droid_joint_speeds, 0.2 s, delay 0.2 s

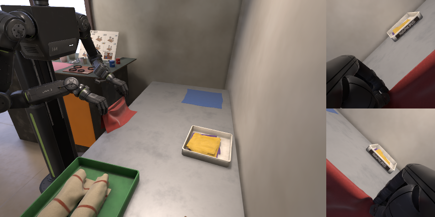R joints -17 22 -39 126 -35 -59 50, 365 -85 908, 32 2 -95, 94 5 32, 0, tips 13 33 103, 14 46 105, 3 43 105, -11 38 102, -23 40 92. L joints -14 37 -41 129 -31 -59 62, 365 134 908, 33 -2 -94, -94 5 -33, 0, tips 13 -38 102, 16 -48 105, 3 -46 104, -11 -42 102, -23 -44 92. Torso joints 852. Base. Camera 858 -811 1383, -21 85 -48, 97 25 3

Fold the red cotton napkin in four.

[-0.02, 0.00, 0.00, 0.01, -0.01, 0.00, 0.00, 1.00, 0.000, 0.000, 0.000, 0.000, 0.000, 0.000, 0.000, 0.000, 0.000, 0.000, 0.000, 0.000, 0.000, 0.000, 0.000, -0.03, 0.01, 0.00, 0.02, -0.01, 0.00, 0.01, 1.00, 0.000, 0.000, 0.000, 0.000, 0.000, 0.000, 0.000, 0.000, 0.000, 0.000, 0.000, 0.000, 0.000, 0.000, 0.000, 0.000, 0.000, 0.000, 0.00]
